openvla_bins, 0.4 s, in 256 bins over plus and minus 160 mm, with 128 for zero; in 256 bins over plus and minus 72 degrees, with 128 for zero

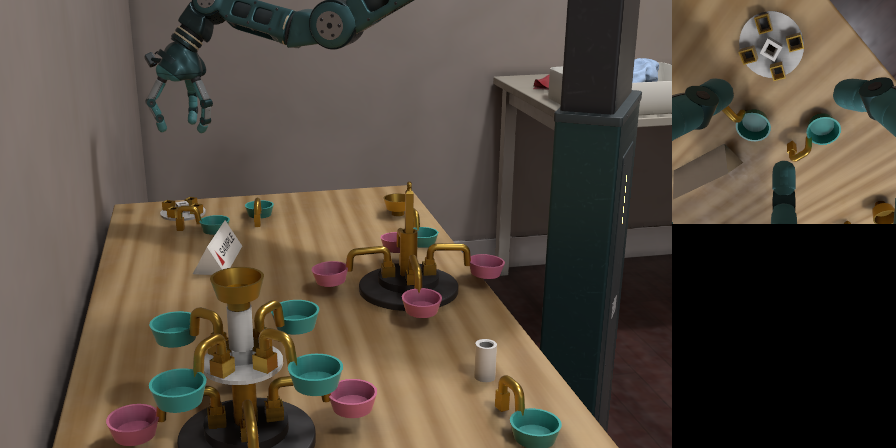R -307 -207 1788, 1 94 35, 93 -14 35, 75, tips 0 -46 153, 40 23 153, -39 23 153. Base. Camera 598, -2 -94 -34

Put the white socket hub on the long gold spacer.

128 154 137 128 128 128 131 128 128 128 128 128 128 128 128 128 128 128 128
